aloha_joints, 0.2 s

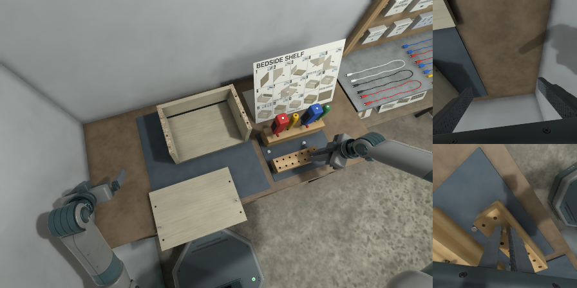R joints 40 85 -82 99 92 -35 -38, 427 -565 919, 22 22 -95, -70 71 0, 16. L joints 10 4 1 129 4 -103 2, 572 256 1037, 57 0 -82, 0 100 0, 128. Torso joints 921. Base. Camera 301 -80 1810, 33 -11 -94, -32 -95 0
[0.167, 0.062, 0.015, 2.249, 0.068, -1.801, 0.033, 1.00, 0.702, 1.492, -1.426, 1.723, 1.606, -0.602, -0.664, 0.13, 0.921, 0.000, 0.000, 0.000]

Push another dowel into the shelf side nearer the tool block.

[0.168, 0.062, 0.014, 2.248, 0.068, -1.803, 0.033, 1.00, 0.702, 1.491, -1.426, 1.720, 1.612, -0.604, -0.669, 0.00, 0.921, 0.000, 0.000, 0.000]
